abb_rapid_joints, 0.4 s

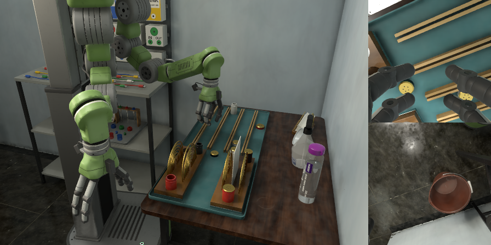R joints 70 -32 84 62 116 152 -15, 202 -535 155, 0 1 -100, 48 88 0, 126, tips 18 -74 147, 18 74 147, -18 74 147, -18 -74 147. L joints -26 -19 65 69 117 152 19, 426 28 125, 0 -1 -100, 55 83 -1, 32, tips 19 24 146, 18 -24 147, -18 -24 146, -18 24 146. Torso joints 660. Base. Camera 511 -1138 698, -14 88 -45, 99 16 -1
T_ROB_R: MoveAbsJ [70.3,-31.7,83.9,62.0,116.1,152.5,-15.5], vmax, fine, tool0;
T_ROB_R: g_MoveTo 126.1;
T_ROB_R: Set_thumb [18.4,-73.8,146.7];
T_ROB_R: Set_index [18.4,73.7,146.7];
T_ROB_R: Set_middle [-18.4,73.7,146.7];
T_ROB_R: Set_ring [-18.4,-73.7,146.7];
T_ROB_L: MoveAbsJ [-25.8,-19.2,65.2,68.6,117.0,151.9,18.9], vmax, fine, tool0;
T_ROB_L: g_MoveTo 31.8;
T_ROB_L: Set_thumb [18.5,23.9,146.3];
T_ROB_L: Set_index [18.4,-23.9,146.6];
T_ROB_L: Set_middle [-18.4,-24.2,146.5];
T_ROB_L: Set_ring [-18.4,24.3,146.3];
Set_torso [659.7];
Set_base [0.0,0.0,0.0];

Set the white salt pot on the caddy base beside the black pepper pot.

T_ROB_R: MoveAbsJ [70.3,-31.7,83.9,62.1,116.1,152.5,-15.4], vmax, fine, tool0;
T_ROB_R: Set_index [18.4,73.6,146.7];
T_ROB_R: Set_middle [-18.4,73.6,146.7];
T_ROB_L: MoveAbsJ [-12.5,-22.9,71.9,63.7,120.2,147.9,-7.6], vmax, fine, tool0;
T_ROB_L: g_MoveTo 31.6;
T_ROB_L: Set_index [18.4,-24.5,146.4];
T_ROB_L: Set_middle [-18.4,-23.9,146.4];
T_ROB_L: Set_ring [-18.4,25.1,146.7];
Set_base [0.0,0.1,0.0];
